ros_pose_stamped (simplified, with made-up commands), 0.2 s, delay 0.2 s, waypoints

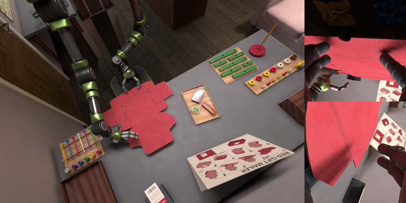R 765 -210 834, 55 73 -40, 0 47 88, 70, tips 0 -44 145, 12 43 146, -12 43 146. L 393 -52 796, 66 -28 -70, 30 95 -9, 78, tips 0 48 145, 12 -47 147, -12 -47 147. Base. Camera 1036 -99 1813, -41 11 -91, 49 86 -11
right_pose: {position: {x: 0.7650, y: -0.2098, z: 0.8339}, orientation: {x: 0.149, y: 0.822, z: 0.492, w: 0.245}}
right_gripper: {position: 0.0702}
right_thumb: {thumb_x: 0.0000, thumb_y: -0.0444, thumb_z: 0.1455}
right_index: {index_x: 0.0115, index_y: 0.0430, index_z: 0.1464}
right_middle: {middle_x: -0.0115, middle_y: 0.0430, middle_z: 0.1464}
left_pose: {position: {x: 0.3932, y: -0.0521, z: 0.7958}, orientation: {x: 0.124, y: 0.914, z: -0.102, w: 0.373}}
left_gripper: {position: 0.0783}
left_thumb: {thumb_x: 0.0000, thumb_y: 0.0481, thumb_z: 0.1448}
left_index: {index_x: 0.0115, index_y: -0.0473, index_z: 0.1468}
left_middle: {middle_x: -0.0115, middle_y: -0.0473, middle_z: 0.1468}
base: {forward: 0.0000, left: 0.0000, turn_left: 0.000}

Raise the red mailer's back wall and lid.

right_pose: {position: {x: 0.7650, y: -0.2098, z: 0.8339}, orientation: {x: 0.150, y: 0.822, z: 0.490, w: 0.246}}
right_gripper: {position: 0.0710}
right_thumb: {thumb_x: 0.0000, thumb_y: -0.0449, thumb_z: 0.1454}
right_index: {index_x: 0.0115, index_y: 0.0437, index_z: 0.1465}
right_middle: {middle_x: -0.0115, middle_y: 0.0437, middle_z: 0.1465}
left_pose: {position: {x: 0.4156, y: -0.0534, z: 0.8358}, orientation: {x: 0.123, y: 0.914, z: -0.102, w: 0.373}}
left_gripper: {position: 0.0797}
left_thumb: {thumb_x: 0.0000, thumb_y: 0.0483, thumb_z: 0.1448}
left_index: {index_x: 0.0115, index_y: -0.0477, index_z: 0.1468}
left_middle: {middle_x: -0.0115, middle_y: -0.0477, middle_z: 0.1468}
base: {forward: 0.0002, left: -0.0003, turn_left: 0.000}
